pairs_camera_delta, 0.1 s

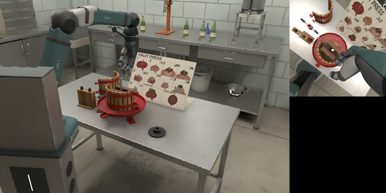R -118 -156 1254, -40 89 -20, 36 36 86, 31, tips 15 24 124, 21 70 125, 4 70 125. Base. Camera 716, 1 -90 -44

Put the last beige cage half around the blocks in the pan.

position x=-10 y=-5 z=+52 rotation rx=-0.4 ry=+12.4 rz=+3.4 grip=+1 thumb thumb_x=+0 thumb_y=+0 thumb_z=+0 index index_x=+0 index_y=+0 index_z=+0 middle middle_x=+0 middle_y=+0 middle_z=+0 | base forward=+0 left=+0 turn_left=+0.0
